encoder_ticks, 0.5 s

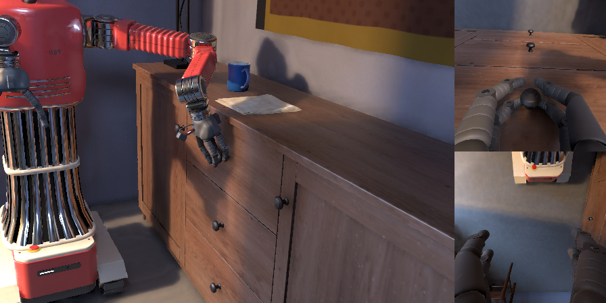R joints 104 34 -81 112 92 -98 -12, 497 -106 787, 0 0 -100, 0 100 0, 126, tips 18 -74 147, 18 74 147, -18 74 147, -18 -74 147. L joints 97 53 -95 87 68 -92 37, 601 438 653, -1 38 -93, -100 -2 0, 14, tips 18 13 146, 18 -16 146, -18 -16 146, -18 17 146. Torso joints 210. Camera 1816 -175 1154, -83 44 -33, 46 89 4
3230,2435,1129,3318,3098,930,1909,126,18,-74,147,18,74,147,-18,74,147,-18,-74,147,3155,2648,964,3036,2823,1004,2474,14,18,13,146,18,-16,146,-18,-16,146,-18,17,146,210

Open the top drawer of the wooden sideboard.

3230,2435,1129,3318,3098,930,1909,126,18,-74,147,18,74,147,-18,74,147,-18,-74,147,3155,2648,964,3036,2823,1004,2474,0,18,6,146,18,-9,146,-18,-10,146,-18,9,146,210
